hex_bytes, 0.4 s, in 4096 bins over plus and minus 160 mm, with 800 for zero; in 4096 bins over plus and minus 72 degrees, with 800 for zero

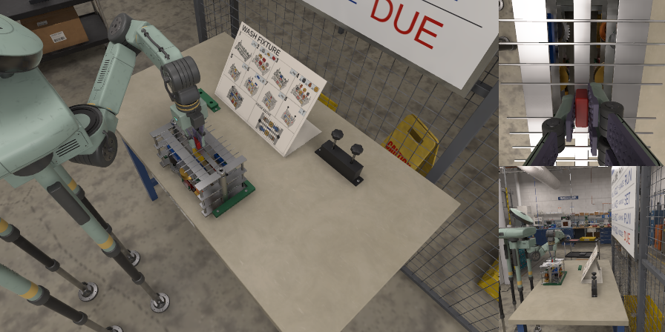R -161 773 648, 0 100 -1, 77 0 63, 12. Base. Camera 958, 0 81 58, 100 0 0

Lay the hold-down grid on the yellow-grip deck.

800804876800800800FFF800800800
